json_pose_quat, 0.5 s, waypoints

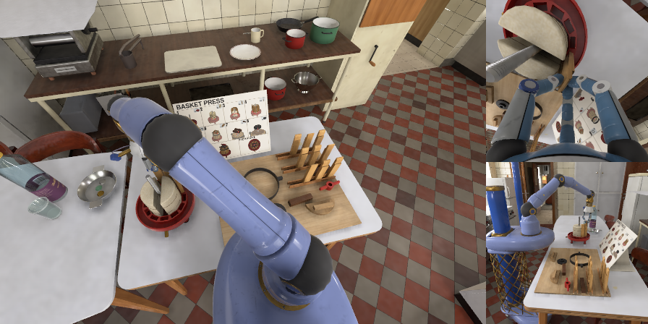R 505 352 210, -5 0 -100, 100 -5 -5, 5, tips 0 -14 147, 7 5 144, -7 5 144. Base. Head -13 54. Camera 11 135 832, 57 -13 -81, -22 -97 0
{"arm": {"position": [0.505, 0.352, 0.210], "rotation": [0.016, -0.726, -0.687, 0.019], "gripper": 0.005, "thumb": [0.000, -0.014, 0.147], "index": [0.007, 0.005, 0.144], "middle": [-0.007, 0.005, 0.144]}, "base": [0.000, 0.000, 0.000], "head": [-0.225, 0.948]}

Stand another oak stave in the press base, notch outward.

{"arm": {"position": [0.505, 0.352, 0.199], "gripper": 0.000, "thumb": [0.000, 0.005, 0.137], "index": [0.004, -0.007, 0.139], "middle": [-0.004, -0.007, 0.139]}}
